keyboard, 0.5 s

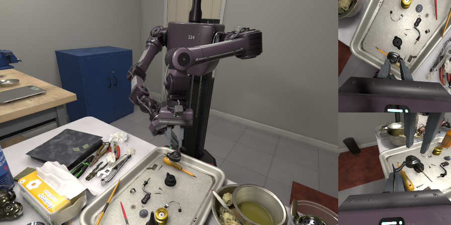R 49 446 649, 58 47 -66, -75 0 -66, 3. L 39 389 573, 1 99 -14, -100 2 7, 28. Camera 526, 2 43 90, 100 -5 0

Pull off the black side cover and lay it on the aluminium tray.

R> x3 L> a1 f1 s1
